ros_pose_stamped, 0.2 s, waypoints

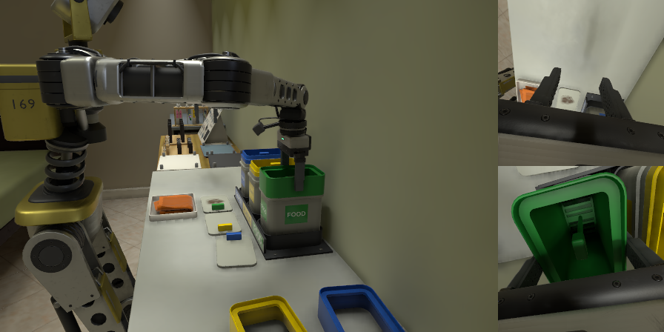R 531 -145 174, 2 0 -100, 6 100 0, 104. L 399 413 251, 0 0 -100, 100 -5 0, 58. Base. Camera 194 -960 457, 25 93 -27, 96 -26 0
right_pose: {position: {x: 0.5309, y: -0.1451, z: 0.1741}, orientation: {x: 0.032, y: 0.999, z: 0.000, w: 0.008}}
right_gripper: {position: 0.1042}
left_pose: {position: {x: 0.3985, y: 0.4128, z: 0.2513}, orientation: {x: 0.724, y: 0.690, z: 0.000, w: 0.001}}
left_gripper: {position: 0.0579}
base: {forward: 0.0000, left: 0.0000, turn_left: 0.000}

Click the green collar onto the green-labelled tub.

right_pose: {position: {x: 0.5311, y: -0.1452, z: 0.1832}, orientation: {x: 0.030, y: 1.000, z: 0.000, w: 0.001}}
right_gripper: {position: 0.0949}
left_pose: {position: {x: 0.3990, y: 0.4125, z: 0.2518}, orientation: {x: 0.724, y: 0.690, z: 0.000, w: 0.000}}
base: {forward: -0.0001, left: 0.0000, turn_left: 0.000}
